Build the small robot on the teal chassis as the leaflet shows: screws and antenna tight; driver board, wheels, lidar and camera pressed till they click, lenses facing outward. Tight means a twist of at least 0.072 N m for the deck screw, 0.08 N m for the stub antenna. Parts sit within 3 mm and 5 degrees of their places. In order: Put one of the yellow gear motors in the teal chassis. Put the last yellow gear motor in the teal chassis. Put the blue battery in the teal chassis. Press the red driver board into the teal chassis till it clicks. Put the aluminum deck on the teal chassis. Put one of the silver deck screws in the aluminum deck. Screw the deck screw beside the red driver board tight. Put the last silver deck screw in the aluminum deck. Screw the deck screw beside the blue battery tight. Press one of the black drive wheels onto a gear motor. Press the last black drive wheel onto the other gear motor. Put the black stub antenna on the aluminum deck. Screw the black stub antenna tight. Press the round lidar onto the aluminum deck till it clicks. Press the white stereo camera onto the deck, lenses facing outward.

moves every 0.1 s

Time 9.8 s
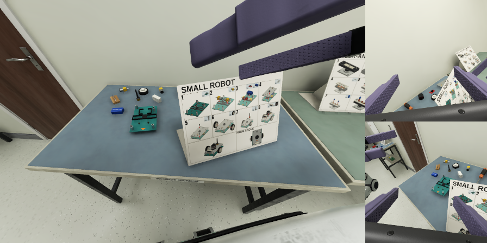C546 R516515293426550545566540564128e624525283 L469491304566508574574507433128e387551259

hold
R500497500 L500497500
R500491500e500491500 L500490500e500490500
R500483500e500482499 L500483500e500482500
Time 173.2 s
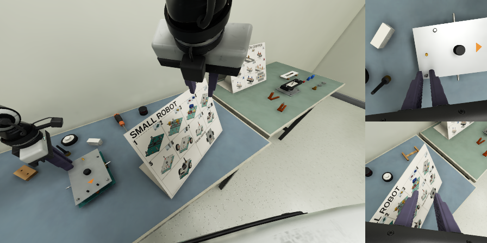C546 R514543321517582555595501470036e578483292 L388617300500600500576500434016e370536228

L500500500500446500500
L500500501500446500500
L500500500500446500500
L500500500500446500500
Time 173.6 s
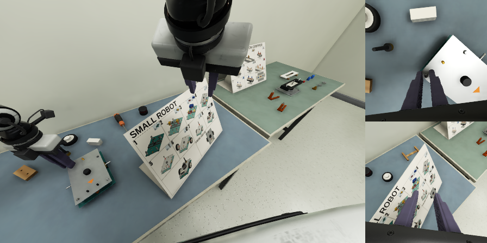C546 R514543321517582555595500470036e578483292 L388617300500600500599500511016e370536228

L500500500501446500500e499498500
L500500500501446500500
L500500500500446500500
L500500500499447500500
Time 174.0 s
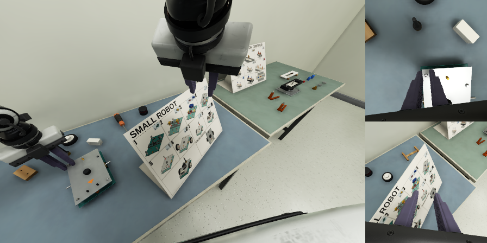C546 R514543321517582555595501470036e578483292 L388617300500600501559499580016e370536228

L500500500500455500500
L500500500500465500500
L500500500500480500500
L500500500500493500500
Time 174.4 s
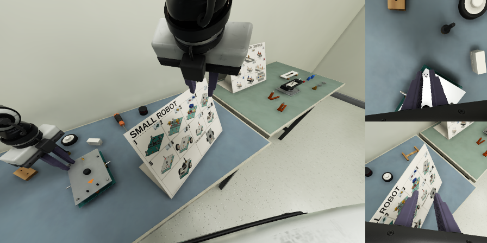C546 R514543321517582555595501470036e578483292 L388617300500600500512500599016e370536228

hold
hold
L500500500500501500484
hold
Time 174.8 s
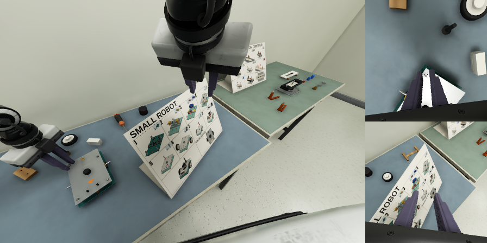C546 R514543321517582555595501470036e578483292 L388617300500600500510500599016e370536228

L500500500500500500500
hold
hold
hold
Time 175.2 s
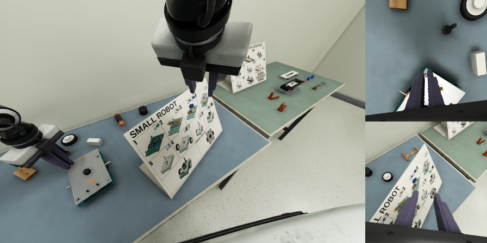C546 R514543321517582555595501470036e578483292 L388617300500600500510500599007e370536228

L500500500500509500500e500497501
L500500500500526500500
L500500500500541500500
L500500500500549500500
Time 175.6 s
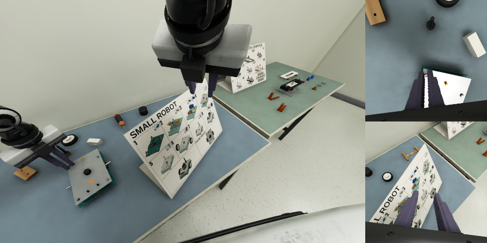C546 R514543321517582555595501470036e577483292 L388617300500600500553500585007e370536228

L500500500500553500500
Re500500499 L500500500500554500500e500497500
L500500500500554500500
L500500500500554500500
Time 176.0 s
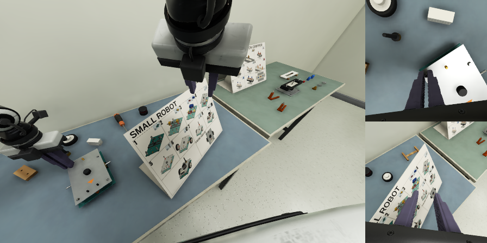C546 R514543321517582555595501470036e577482292 L388617300500600500596500529007e370535228

L500500500500554500500
L500500500500554500500
L500500500500554500500
L500500500500554500500e500498501
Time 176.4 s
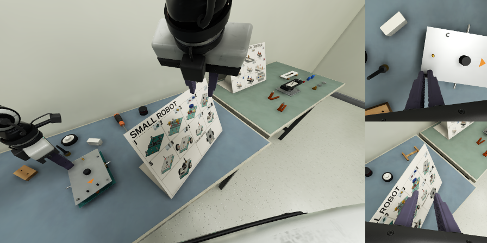C546 R514543321517582555595501470036e578482292 L388617300500600500586500450007e370536228

Re500503502 L500500500500554500500
L500500500500554500500
L500500500500554500500
L500500500500554500500e500497501
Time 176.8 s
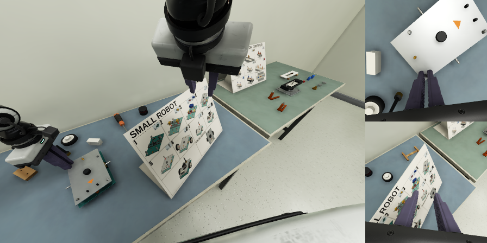C546 R514543321517582555595500470036e578483293 L388617300501600500512500401007e370536228

L500500500500554500500
L500500500500554500500
L500500500500554500500
L500500500500554500500
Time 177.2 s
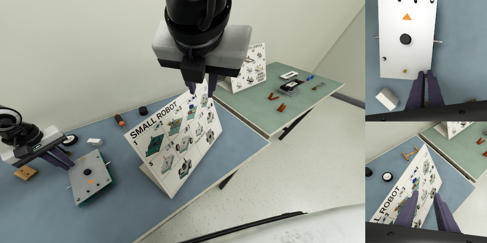C546 R514544321517582555595501470036e577483293 L388617300500600500435500424007e370536228

L500500500500554500500
L500500500500554500500e500498502
L500500500500549500500
L500500500500541500500
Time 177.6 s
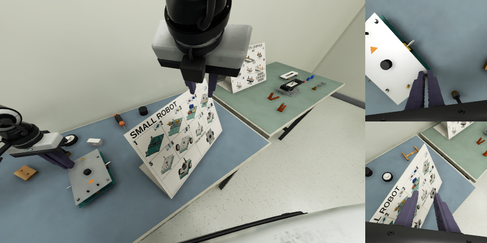C546 R514543321517582555595501470036e577483293 L388617300500600500402500482007e370536229

L500500500500528500500
L500500500500513500500
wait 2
L500500500500500500510
L500500500500500500508
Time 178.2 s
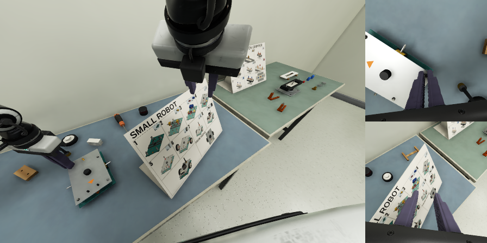C546 R514543321517582555595501470036e577483293 L388617300500600500400500509007e370536229

hold
hold
hold
hold
